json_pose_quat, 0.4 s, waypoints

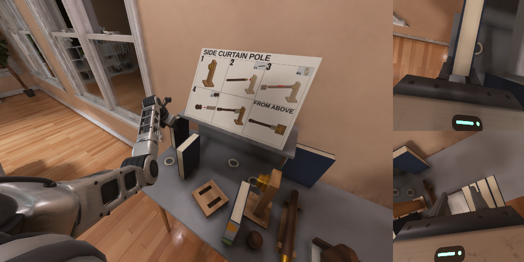R 344 -398 1104, 47 -17 -87, -34 -94 0, 54. L 617 397 923, 48 -9 -87, -19 -98 0, 30. Base. Head 24 37. Camera 120 36 1359, 73 33 -60, 41 -91 0
{"right": {"position": [0.344, -0.398, 1.104], "rotation": [0.044, 0.952, -0.166, 0.254], "gripper": 0.054}, "left": {"position": [0.617, 0.397, 0.923], "rotation": [0.024, 0.964, -0.093, 0.250], "gripper": 0.030}, "base": [0.000, 0.000, 0.000], "head": [0.426, 0.648]}

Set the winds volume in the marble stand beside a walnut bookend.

{"right": {"position": [0.343, -0.398, 1.105], "rotation": [0.044, 0.952, -0.166, 0.255]}, "left": {"position": [0.486, 0.424, 0.996], "rotation": [0.034, 0.958, -0.124, 0.256], "gripper": 0.020}}
